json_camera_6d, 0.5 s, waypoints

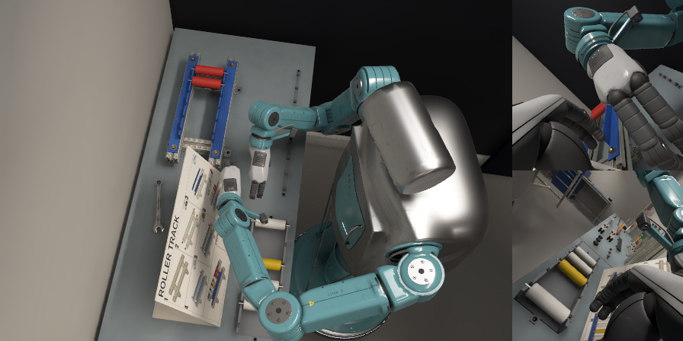R 8 46 1579, -7 54 84, -17 82 -54, 39, tips 15 19 124, 21 73 125, 4 74 125. L -70 24 1547, -9 0 100, 7 100 1, 39, tips 15 -20 124, 21 -74 125, 4 -74 125. Base. Camera 2365, 4 -42 -91
{"right": {"position": [0.008, 0.046, 1.579], "rotation": [0.983, 0.180, -0.038, -0.172, 0.825, -0.539], "gripper": 0.039, "thumb": [0.015, 0.019, 0.124], "index": [0.021, 0.073, 0.125], "middle": [0.004, 0.074, 0.125]}, "left": {"position": [-0.070, 0.024, 1.547], "rotation": [0.993, -0.075, 0.093, 0.074, 0.997, 0.010], "gripper": 0.039, "thumb": [0.015, -0.020, 0.124], "index": [0.021, -0.074, 0.125], "middle": [0.004, -0.074, 0.125]}, "base": [0.000, 0.000, 0.000]}

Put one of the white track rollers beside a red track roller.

{"right": {"position": [0.008, 0.044, 1.579], "rotation": [0.983, 0.181, -0.038, -0.172, 0.823, -0.541], "gripper": 0.039, "thumb": [0.015, 0.019, 0.124], "index": [0.021, 0.074, 0.125], "middle": [0.004, 0.074, 0.125]}, "left": {"position": [-0.070, 0.023, 1.548], "rotation": [0.993, -0.074, 0.093, 0.074, 0.997, 0.008], "gripper": 0.039, "thumb": [0.015, -0.020, 0.124], "index": [0.021, -0.074, 0.125], "middle": [0.004, -0.074, 0.125]}, "base": [-0.014, 0.046, 0.046]}
